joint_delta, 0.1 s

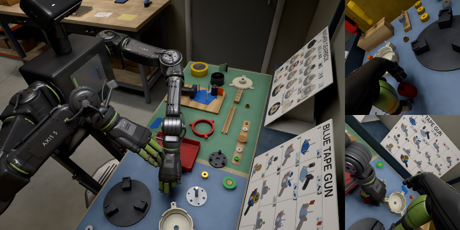R joints 94 60 -66 122 77 -89 50, 444 -219 271, -1 0 -100, 99 17 -1, 96, tips 15 -12 123, 21 106 124, 4 106 125, -13 107 122, -28 104 102. L joints 85 0 -102 70 94 -40 -7, 482 -171 40, 0 0 -100, -25 97 0, 46, tips 15 -17 125, 24 -77 125, 7 -77 125, -10 -40 66, -22 -39 60. Torso joints 436. Base. Camera 713 -524 799, -33 63 -70, 92 40 -7

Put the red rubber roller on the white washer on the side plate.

Rt500500500i500500500m500500500r500500500l500500500 L500500500500500500500489t500494500i500505500m500505500r500500500l500500500 B500500500
